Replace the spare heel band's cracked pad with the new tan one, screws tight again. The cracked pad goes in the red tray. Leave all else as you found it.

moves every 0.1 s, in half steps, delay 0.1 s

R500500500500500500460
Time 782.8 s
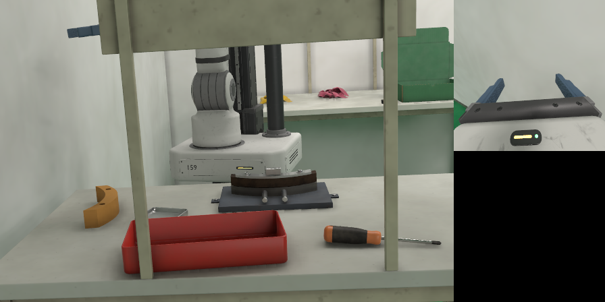C512 R417504591409507458458501591110e489451693

R509506493493500493460
R525518484484502481460
R544532472473506468460
R559544461464508457460
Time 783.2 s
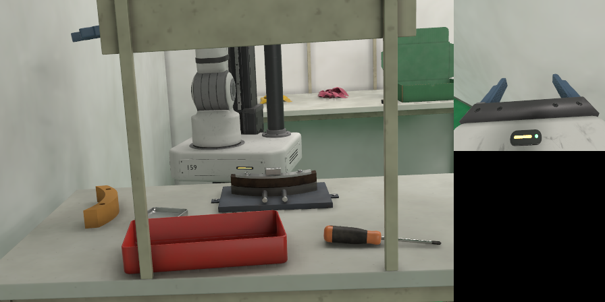C512 R420507590410512458459511591093e489451692

R568552456457512450467
R570552454455516446500
R570554456457520446500
R572554455461524445500
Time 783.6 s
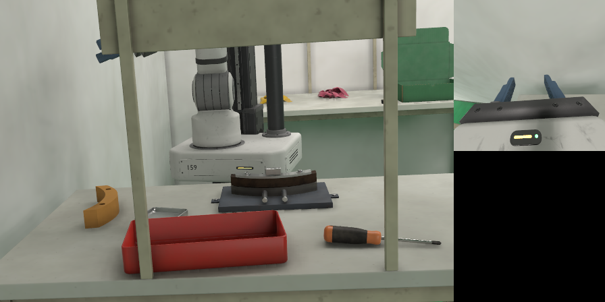C512 R434517581414532460479548585057e489451686

R572554455463526445500
R572552455463530447500
R571552458465532449500
R571550458467536449500
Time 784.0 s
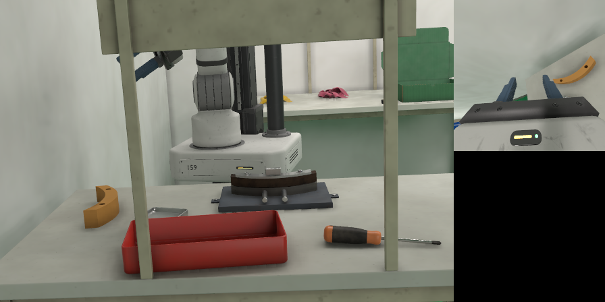C512 R449527572423553466517570570055e490452676

R571550458469538449500
R571550458469540449500
R571550460471542450500
R571548460475544450500
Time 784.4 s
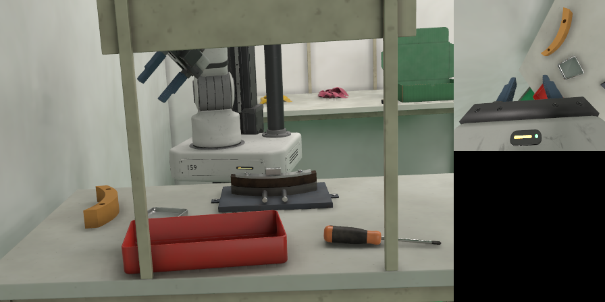C512 R463538564437572472558568544055e492455666

R571546460478546452500
R573546457480548452500
R573546459482550453500
R573546459486552453500
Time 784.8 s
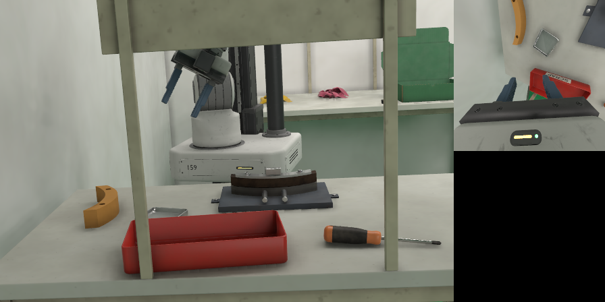C512 R478547556456587478587547511055e493459655

R573546459488552453500
R573544459490554453500
R573544459492554455500
R573542459494554454500
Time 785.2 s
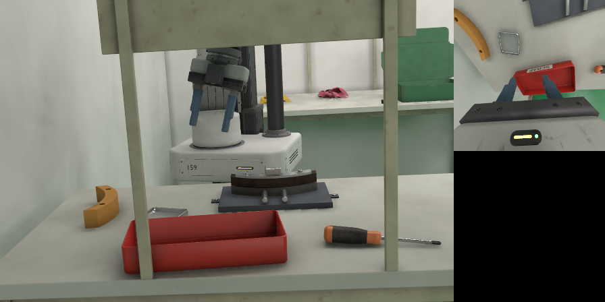C512 R493556548478596483595517473055e495464645

R573542459498556456500
R571542460500556456500
R573542459504556455500
R573540457506556457500
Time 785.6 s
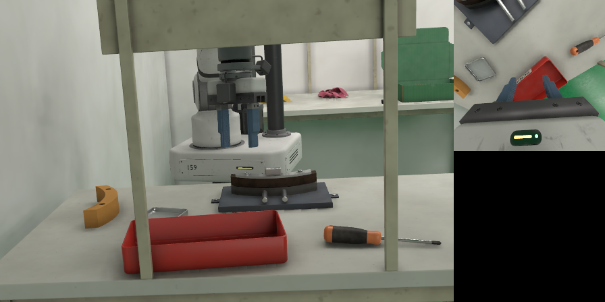C512 R507565540503599487578490438055e496470634

R573540457510556457500
R573540457510556457500
R571540458514554457500
R571538460516554458500
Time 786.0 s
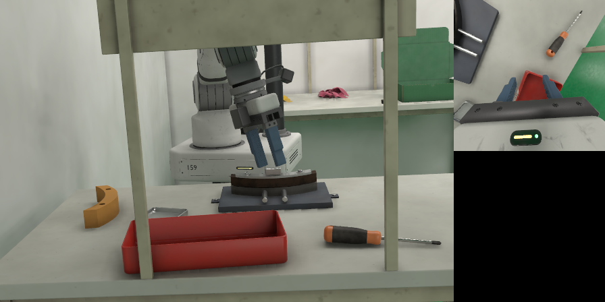C512 R522573531527595488543477413055e496479624

R573538457518554458500
R573536457520554458500
R571536458522552458500
R565536460525548460500
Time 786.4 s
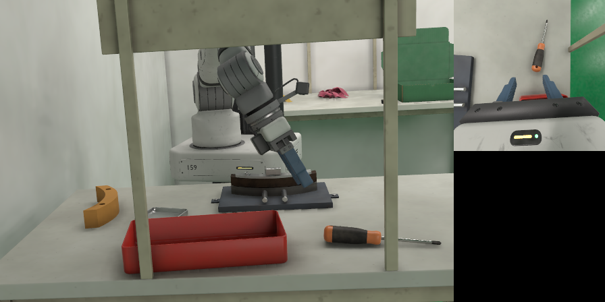C512 R537580523549586487501484401055e498489615

R551536467519538468500
R534536479512524479500
R517526490505512490500
R506514497
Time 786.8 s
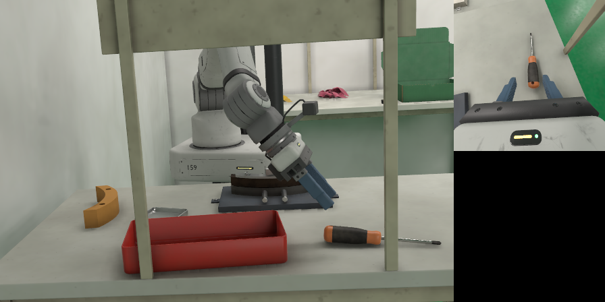C512 R546588517562577485477499403055e499498609

hold
hold
hold
R509514491500500500494
R519530484
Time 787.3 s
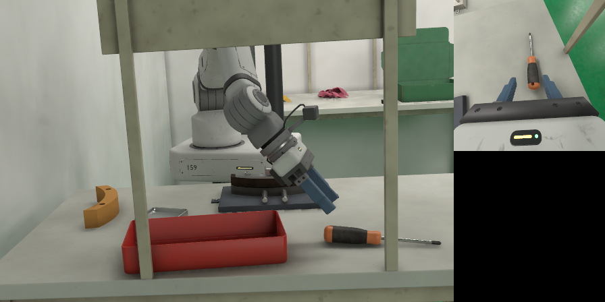C512 R547589517562577484476500403055e499500608

R524542482
R521540484500502500500
R517536490
R516536495
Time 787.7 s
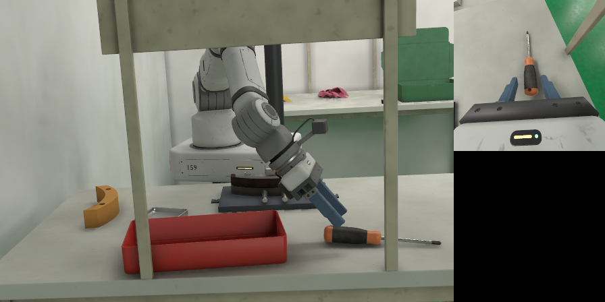C512 R551596514562577484475500403049e502506605

R514536497
R510530497
R506518499
R502506500500500500500
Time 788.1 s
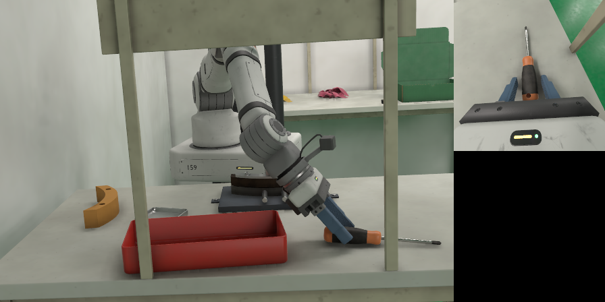C512 R553603513562577484475500403049e503511602

R500498500
hold
hold
R500500500500500500460
R500500500500500500460
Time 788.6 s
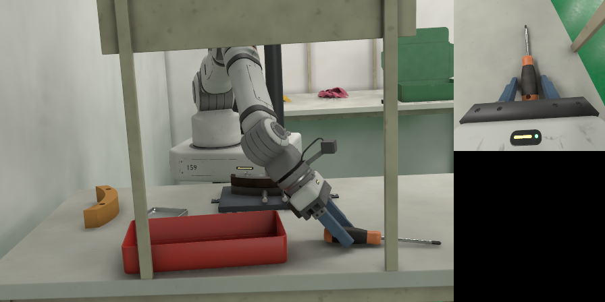C512 R554603513562577484475500403049e504512602

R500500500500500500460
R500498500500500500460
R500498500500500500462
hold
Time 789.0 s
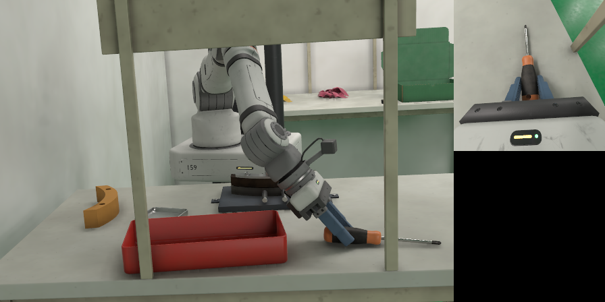C512 R554604513562577484475500403033e504512602

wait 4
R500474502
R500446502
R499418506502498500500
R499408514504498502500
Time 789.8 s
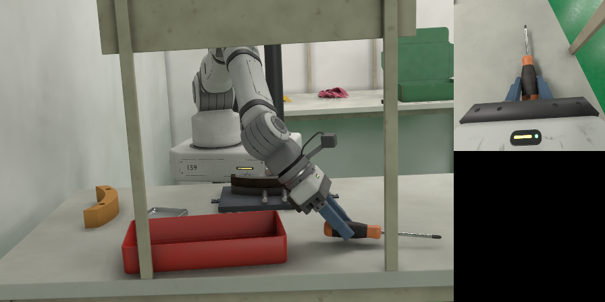C512 R554599513562577484475500403033e503509603

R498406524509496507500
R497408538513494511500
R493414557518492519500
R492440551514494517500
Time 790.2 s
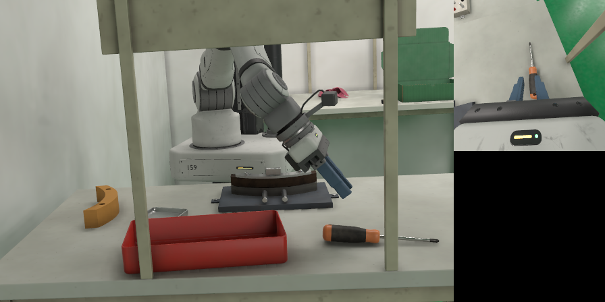C512 R553581518559580490477504403017e503499609

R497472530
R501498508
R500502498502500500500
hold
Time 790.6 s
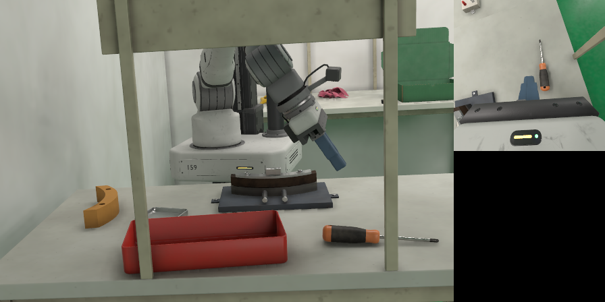C512 R552573524553584496479508403000e504493613

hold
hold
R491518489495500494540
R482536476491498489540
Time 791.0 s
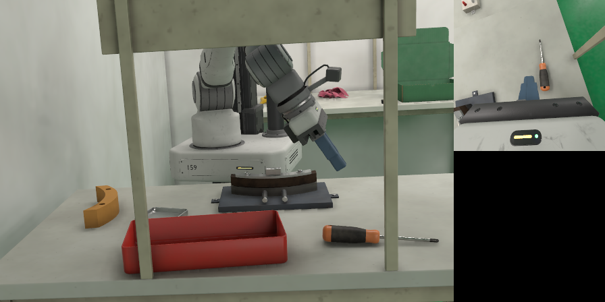C512 R552573524553584496479509403000e504493613

R473556462487498485540
R472562456485498485540
R477558468487500489537
R486546481491500493500
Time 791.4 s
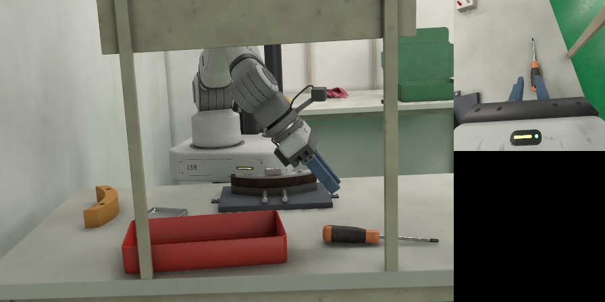C512 R548582518561579491481503402028e500500608

R495524494
hold
hold
hold
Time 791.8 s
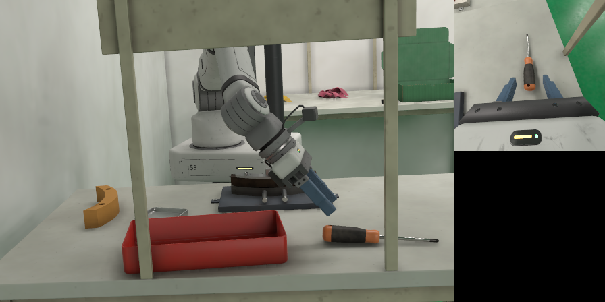C512 R546589515563576488481500402056e499503606

hold
R512516499500502500494
R522532498
R526542498500502500500
R520540496500502500500
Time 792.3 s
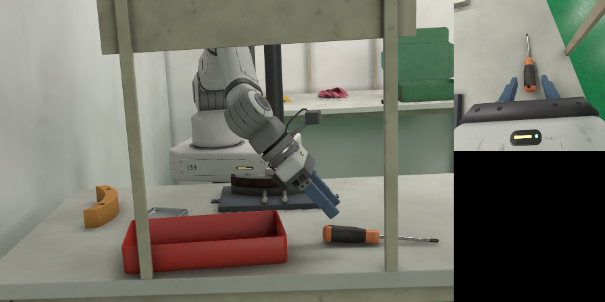C512 R548591515563577487480500402050e500505605

R516536499
R516536499
R514534497
R512528497
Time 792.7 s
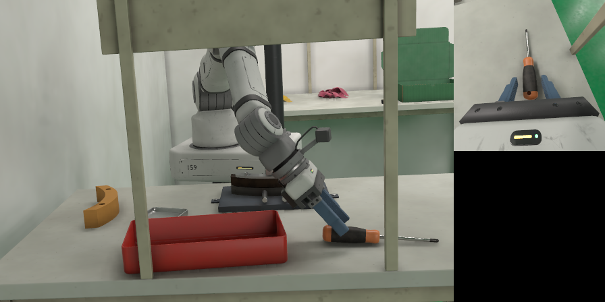C512 R552599514563577487479500402050e502510603

R506518499
hold
hold
hold
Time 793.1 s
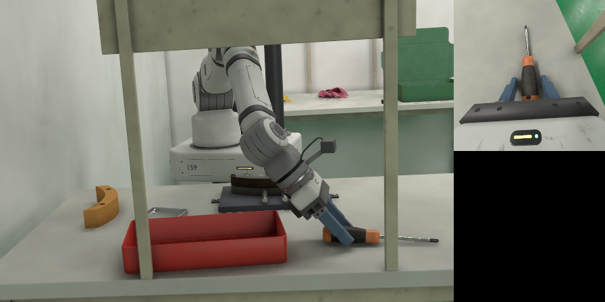C512 R554603514563577487480500402050e503512602

hold
R500498500500500500460
R500498500500500500460
R500500500500500500460
R500500500500500500460
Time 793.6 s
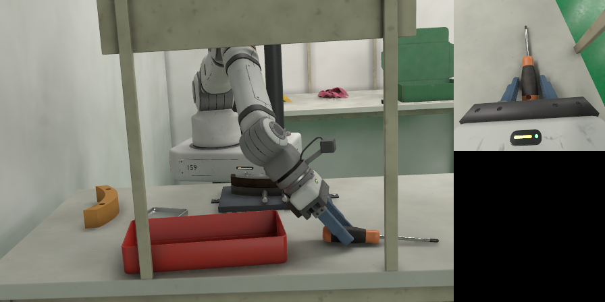C512 R554603514563577487480500402039e503512602

R500500500500500500465
hold
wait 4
R500474500
R500446502
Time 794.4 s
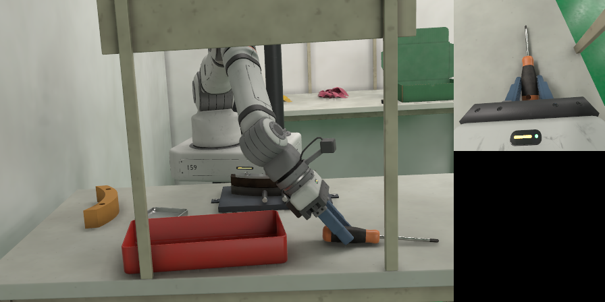C512 R554603514563577487480500402032e503513602

R501418506502500500500
R499410514504498502500
R498404522509496507500
R495406537511494511500
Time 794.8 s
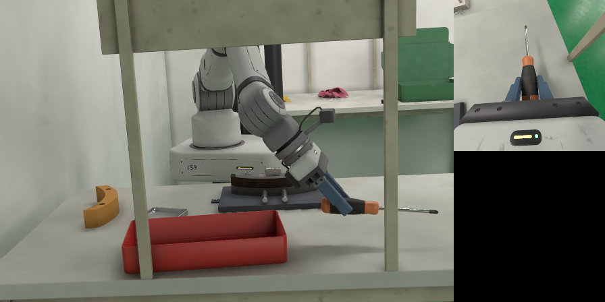C512 R553588516562577489480502402032e503505605

R495412557516494519500
R492422573520494524500
R490434589525492534500
R487446600528492540500
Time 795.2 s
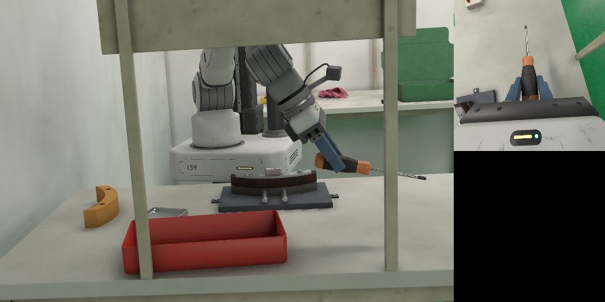C512 R552571527551586500483510402032e504493613

R485456606528494546500
R484462608527494550500
R483466606523494552500
R483468600519496553500
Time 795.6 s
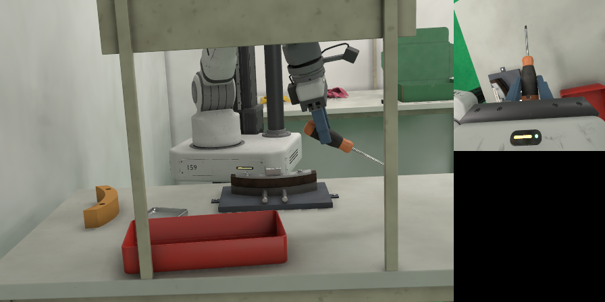C512 R549562548521596518482522404032e509483623

R482468596515496555500
R482468594513496555500
R484468590509496557500
R484468588505496558500
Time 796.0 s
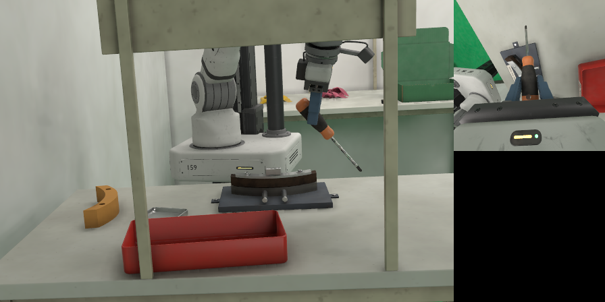C512 R545556567484595527476522406032e515476632

R483466584501496556500
R485466580499496556500
R486468573497494554500
R490470565494492551500
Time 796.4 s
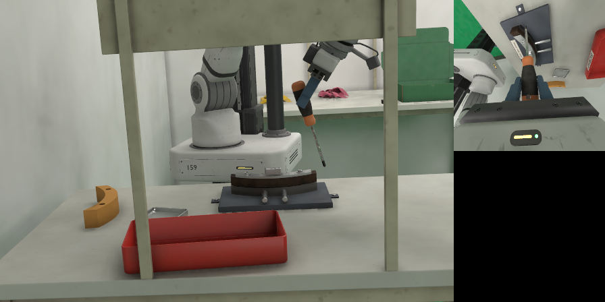C512 R541549583449582525471511405032e521472641

R490476551495492539500
R493484535496494526500
R495492516497498514500
hold
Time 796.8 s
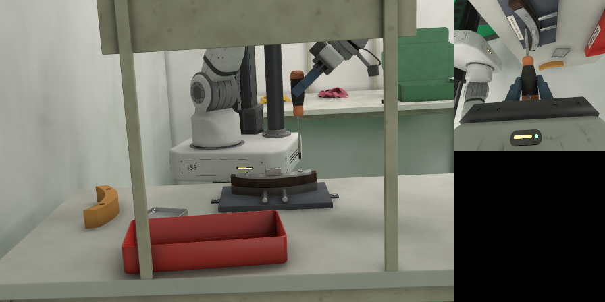C512 R539545593429568519474501403032e526470648

hold
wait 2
R506514497
R509530493
R508534495
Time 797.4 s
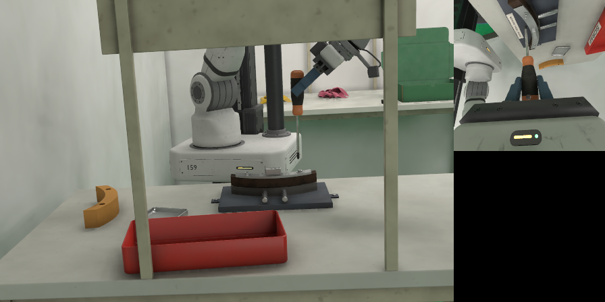C512 R539546593429567519474500403032e526470648

R502526498
R496518502
R496514500
R498510500
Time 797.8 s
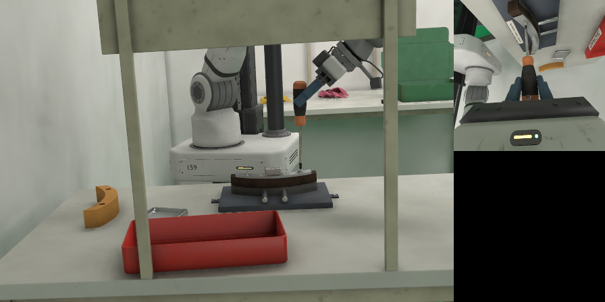C512 R540551592429567519474500403032e528472646

hold
hold
R498508500502492500500
R496510500502482500500
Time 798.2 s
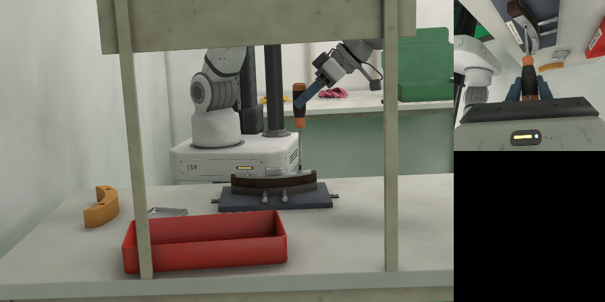C512 R540552592428567519474499403032e528472646

R496510500502468500500
R496510498502460500500
R498510498502452500500
R498510498502448500500
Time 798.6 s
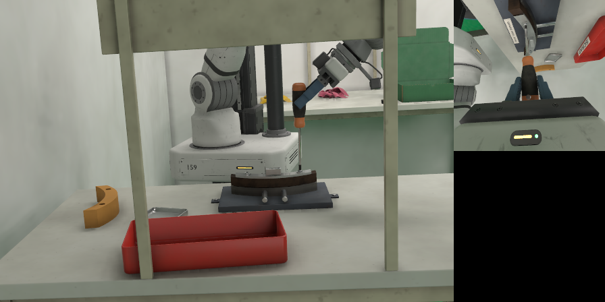C512 R540552592426567505493500400032e528469650

R498510498502446500500
R498512496502446500500
R498512496504446500500
R500512496504446500500
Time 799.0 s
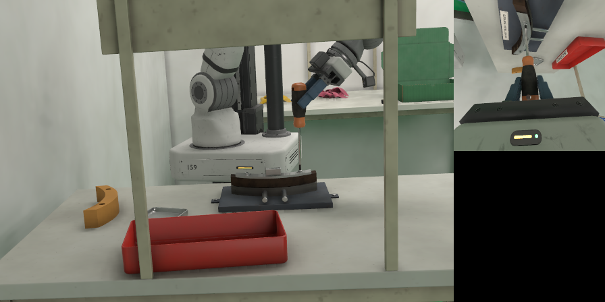C512 R540552592429567478529499404032e524464659

R500512496504446498500
R500512498504446498500
R500512498504446498500
R500512498504446500500
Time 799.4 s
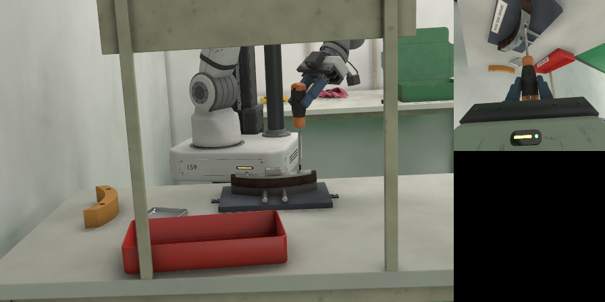C512 R540552591441566454562499421032e518458668

R500512498504446500500
R500512498504446500500
R502512498506446499500
R502512496506448499500
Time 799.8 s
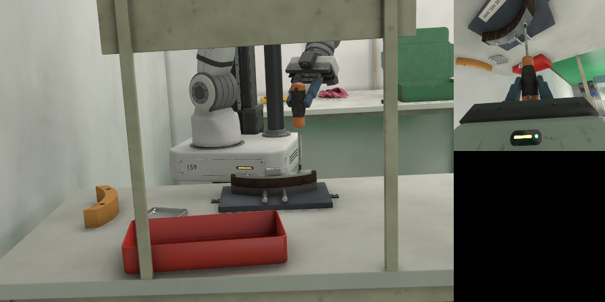C512 R540552591462566435586499449032e508454677

R502512498506446499500
R502514500504448500500
R502514500504454502500
R502512500506464501500
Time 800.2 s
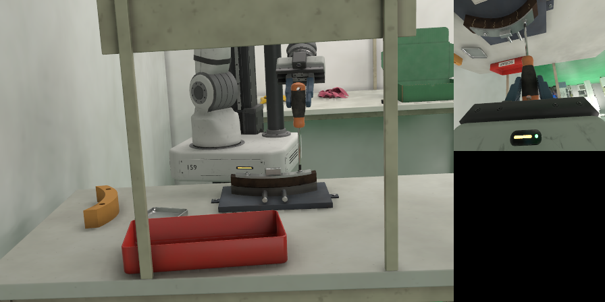C512 R541552591488566425599499483032e498452684

R500508500506478501500
R498500500
R498488502
R500478500
